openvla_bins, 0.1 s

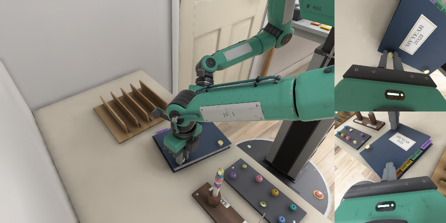R 122 26 825, -15 96 -22, -98 -12 16, 0. L 47 144 693, 2 73 68, 71 -48 51, 17. Base. Camera 617, -2 -74 -67

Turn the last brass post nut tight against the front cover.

128 128 128 128 128 128 0 128 128 128 128 137 136 29 128 128 128
